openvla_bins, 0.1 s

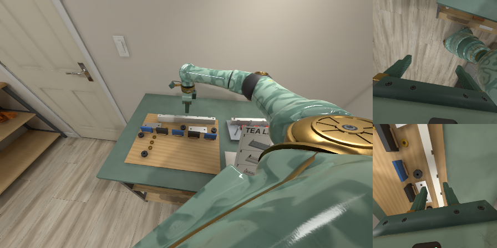R 6 -91 716, 0 66 75, 7 -75 66, 40. L -416 184 195, 0 66 75, 99 9 -8, 110. Base. Head -37 49. Camera 1464, 0 -66 -75

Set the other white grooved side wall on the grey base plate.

127 134 136 128 128 128 92 128 128 128 128 128 128 255 128 128 128 128 128
